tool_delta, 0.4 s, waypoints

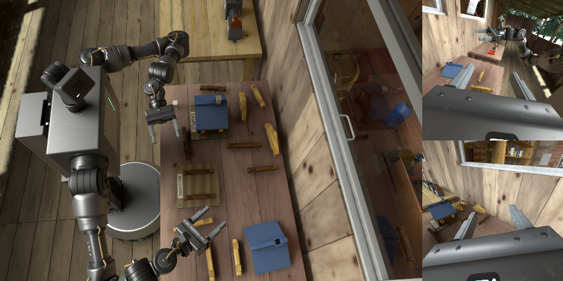R 20 1031 224, 73 13 67, 68 -26 -69, 70. L -159 1034 523, 27 13 -95, -96 3 -27, 80. Base. Camera 1428, 1 90 44, 100 -1 0

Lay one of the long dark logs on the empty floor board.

R452367566537479500475 L417404499538469489466 B500500500
